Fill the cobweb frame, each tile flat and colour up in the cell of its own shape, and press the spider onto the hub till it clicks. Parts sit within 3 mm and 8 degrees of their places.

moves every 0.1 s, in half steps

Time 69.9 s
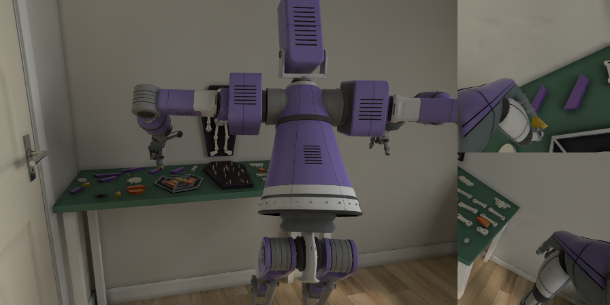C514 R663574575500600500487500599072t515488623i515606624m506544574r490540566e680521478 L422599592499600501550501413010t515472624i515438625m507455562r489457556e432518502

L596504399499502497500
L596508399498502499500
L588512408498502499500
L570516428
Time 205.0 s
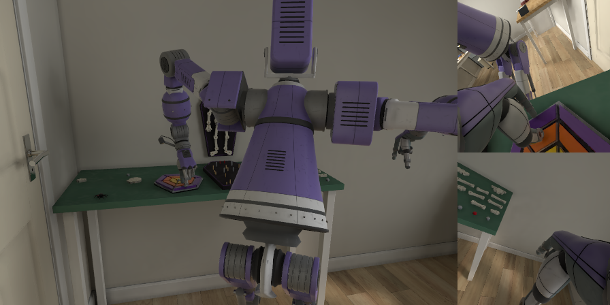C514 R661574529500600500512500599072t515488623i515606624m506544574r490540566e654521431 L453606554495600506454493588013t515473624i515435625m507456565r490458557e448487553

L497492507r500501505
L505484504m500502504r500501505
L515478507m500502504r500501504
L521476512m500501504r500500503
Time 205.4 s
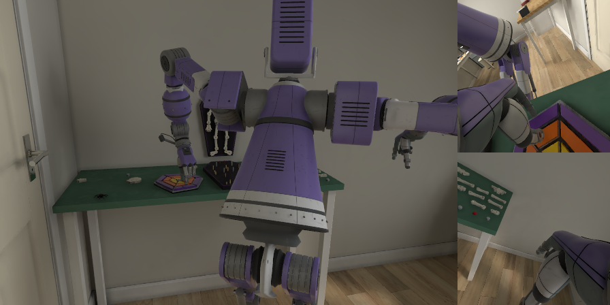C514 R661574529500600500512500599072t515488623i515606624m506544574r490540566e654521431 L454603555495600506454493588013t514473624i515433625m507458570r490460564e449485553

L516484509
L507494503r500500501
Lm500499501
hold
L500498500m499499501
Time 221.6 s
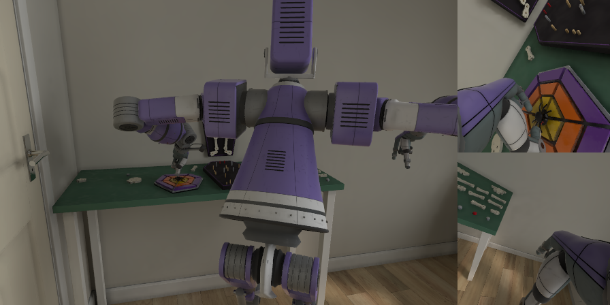C514 R661574529500600500512500599072t515488623i515606624m506544574r490540566e654522431 L443605570469594483509485402018t517476606i517430607m507456568r490458560e419528497

L501492498521484468500m500500506r500501505e511516428
L502500496525482463500r500502504e516524422
L502502496525482463500r500501503
L501502498516488474500
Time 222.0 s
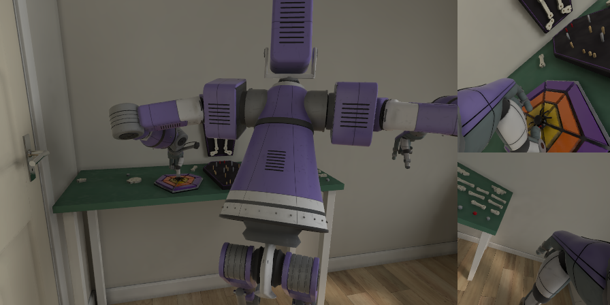C514 R661574529500600500512500599072t515488623i515606624m506544574r490540566e654522431 L444604570497600499521499402018t517476606i517430607m507456574r490460565e422532482

L500502500508494488500
hold
hold
L498504504t500499500i500501500m499500501
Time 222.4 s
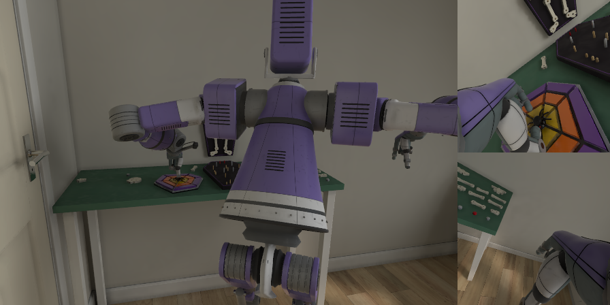C514 R661574529500600500512500599072t515488623i515606624m506544574r490540566e654522431 L445604571500600500522500402018t517476606i517430607m507456574r490459566e423533480

L497508507t500495500i500504500
Li500504500
Li500505500
L502500501i500505500
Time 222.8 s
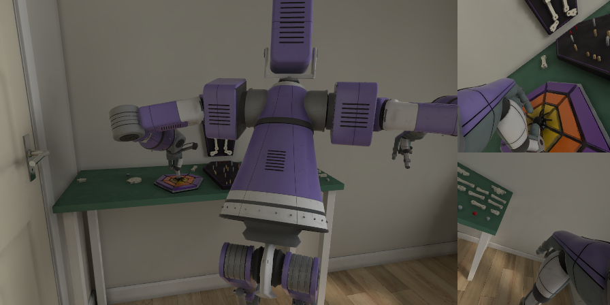C514 R661574529500600500512500599072t515488623i515606624m506544574r490540566e654522431 L444605572500600500522500402011t517472606i517435608m506456574r490459566e422533481

Lt501498500i501505500
Lt501498500i501505500
Lt500497500i500505500
Lt500497500i500505500
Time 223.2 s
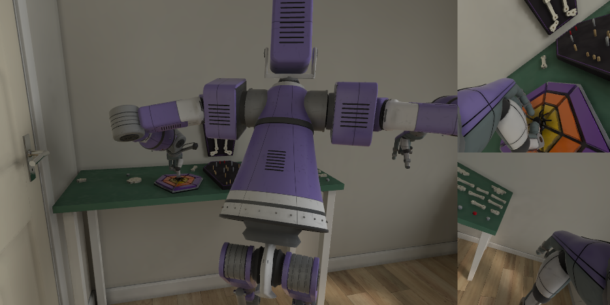C514 R661574529500600500512500599072t515488623i515606624m506544574r490540566e654522431 L444606572500600500522500402005t518469606i518441608m506456574r490459566e422533481

Lt500497500i501505500
Lt500497500i501505500
Lt500497500i501505500
Lt500497500i500505500
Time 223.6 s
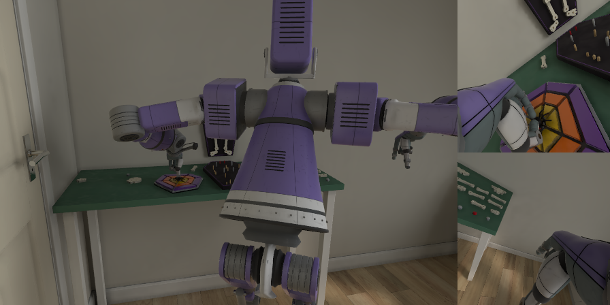C514 R661574529500600500512500599072t515488623i515606624m506544574r490540566e654522431 L444606572500600500522500402000t518465607i519447608m506456574r490459566e422533481

Lt500497500
Lt500496500
hold
L500506500t500496500
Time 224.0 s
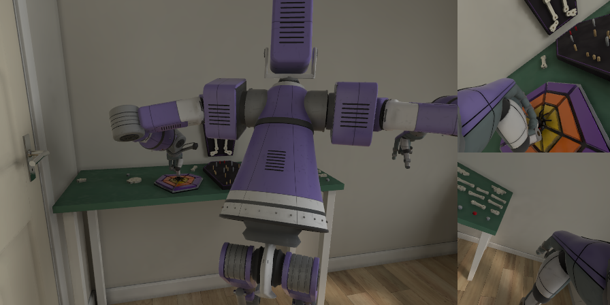C514 R661574529500600500512500599072t515488623i515606624m506544574r490540566e654522431 L444606572500600500522500402000t518462607i519449608m506456574r490459566e422533481

L500512500t500495499
L500514500t500495497i501505497m500500499
L500512500t500498498i500503498m500500497r500500497
L498516499t501491494i502510494
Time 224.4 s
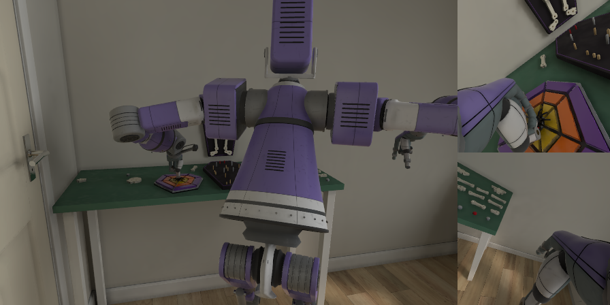C514 R661574529500600500512500599072t515488623i515606624m506544574r490540566e654522431 L444607572500600501522501402000t517460605i519449607m506456572r490459564e422534482

L499520497t503483489i504516489m500500497r500500497
L500522496t504479486i505519486m500500497r500500497
L498526495m500500497
L500530496m500500497r500500497
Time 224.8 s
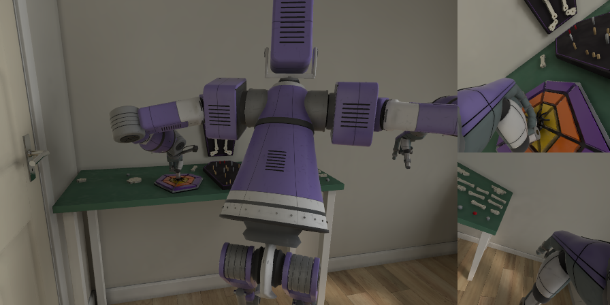C514 R661574529500600500512500599072t515488623i515606624m506544574r490540566e654522431 L444608572499600502521502402000t517459604i520449606m506456569r490459560e422534482

L498534495i504519487m500500497r500499497e502514505
Lm500500497e503516499
Lm500500497r500499498
Lt504479488m500500497r500499498
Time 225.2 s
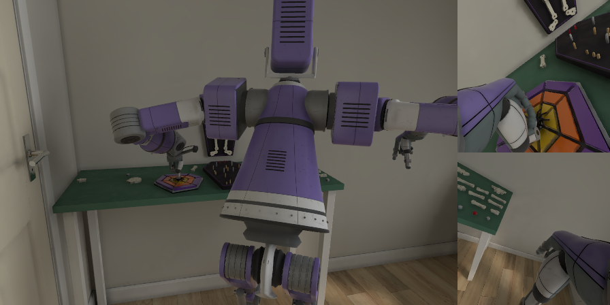C514 R661574528500600500512500599072t515488623i515606624m506544574r490540566e654522431 L444608572499600502521502402000t517460604i520449605m506456565r490458557e423535482

Lm500499498
L500530496m500499498r500499499
L500522496
L500512496
L500502496
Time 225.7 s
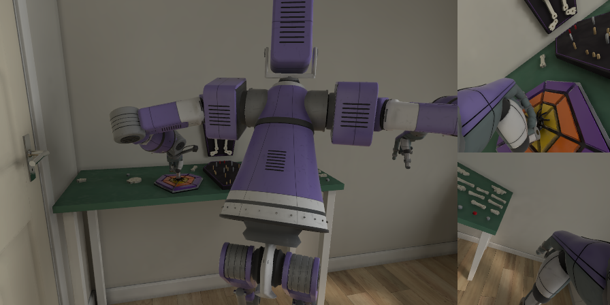C514 R661574529500600500512500599072t515488623i515606624m506544574r490540566e654522431 L444608572500600501522501402000t517459604i520449606m506455562r490457556e422534482

L500492496t504480487
L500488496t503488492i503511492m500501503r500501502
L500484496t501503498i499494498m500502507r500501505
L500488496t500515501i498482500m500502508r500503507
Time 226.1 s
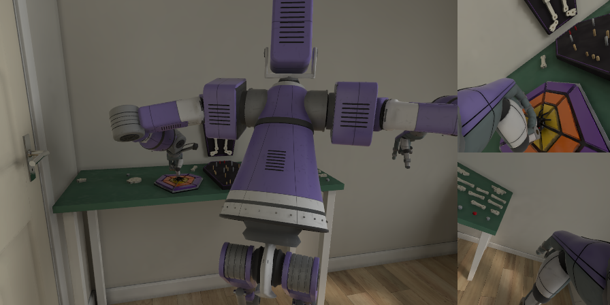C514 R661574529500600500512500599072t515488623i515606624m506544574r490540566e654522431 L444605571500600500522500402000t517459605i519448606m506456566r490458558e423533481

L501494494t500517502i498482502m500500508r500502507
Lr500501505
Lt500505500m500499503
hold
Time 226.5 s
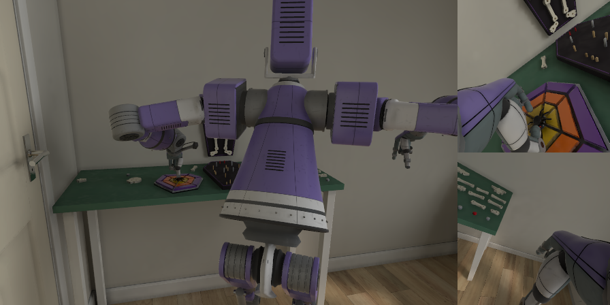C514 R661574529500600500512500599072t515488623i515606624m506544574r490540566e654522431 L444605570500600500522500402017t517476606i517431608m506456574r490460566e423532480

L500500500
L500496500t499503500i499497500
L500482500t498508501i498492500
L500462500t498513507i498487507e500488491
Re500494500 L500424500t499514513i499484515e503476484
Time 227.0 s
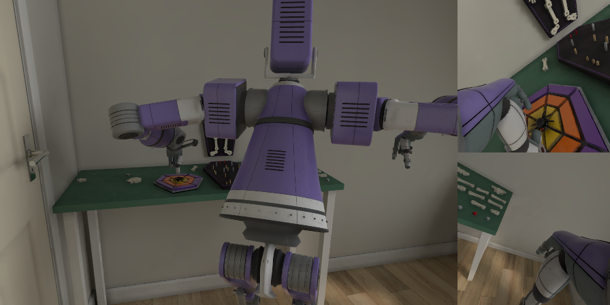C514 R661574529500600500512500599072t515488623i515606624m506544574r490540566e654521431 L445600570500600500522500402029t515483609i516422610m506456574r490460566e423531479

L500396500t500515515i500487515e504468482
L501410498t500518510i500484508
L500442500t501516504i500486501
L500476500t500511500i500489499
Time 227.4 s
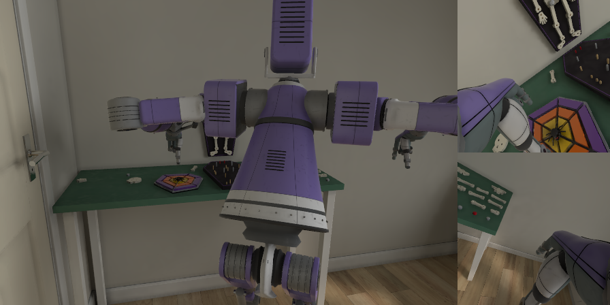C514 R661574529500600500512500599072t515488623i515606624m506544574r490540566e654521431 L445583570500600500522500402063t515506624i515400625m506456574r490460566e423525476

Lt499506499
Lt499503499
hold
hold
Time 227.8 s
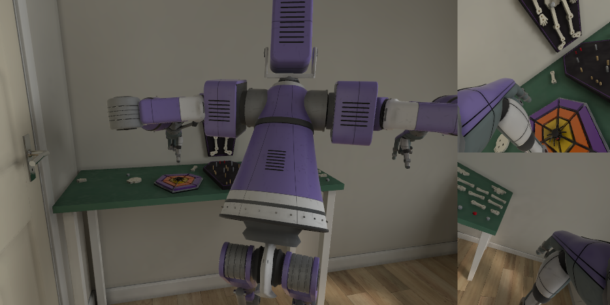C514 R661574529500600500512500599072t515488623i515606624m506544574r490540566e654521431 L445582570500600500522500402071t515512623i515395624m506456574r490460566e423525476

hold
hold
hold
hold
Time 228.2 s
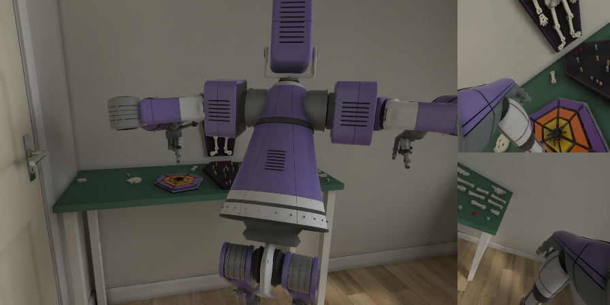C514 R661574529500600500512500599072t515488623i515606624m506544574r490540566e654521431 L445582570500600500522500402072t515512623i515395624m506456574r490460566e423525476

hold
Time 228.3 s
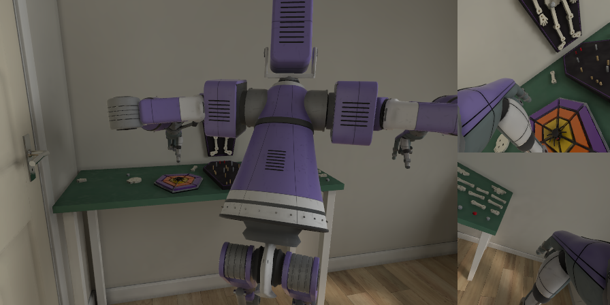C514 R661574529500600500512500599072t515488623i515606624m506544574r490540566e654521431 L445582570500600500522500402072t515512623i515395624m506456574r490460566e423525476

hold
hold
hold
hold
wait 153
done
